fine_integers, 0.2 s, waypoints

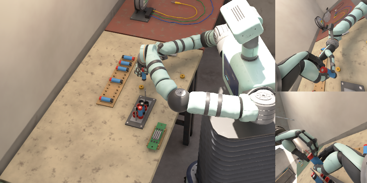R 442 -233 154, 8 100 0, 100 -8 1, 16, tips 13 24 104, 18 52 105, 3 53 105. L 441 -228 185, 0 0 -100, -23 97 0, 17, tips 13 -24 105, 18 -54 106, 3 -52 105. Base. Camera 625 1115 1422, -8 -70 -71, -99 16 -5
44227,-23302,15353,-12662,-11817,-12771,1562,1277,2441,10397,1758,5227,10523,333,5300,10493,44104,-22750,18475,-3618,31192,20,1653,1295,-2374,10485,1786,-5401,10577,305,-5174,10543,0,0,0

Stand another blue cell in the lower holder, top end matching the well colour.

44223,-23312,15353,-12660,-11816,-12772,76,1277,2941,10297,1758,4927,10424,333,5100,10393,44107,-22740,18465,-3618,31191,24,176,1295,-3174,10285,1786,-4901,10377,305,-5074,10443,-8,-5,1
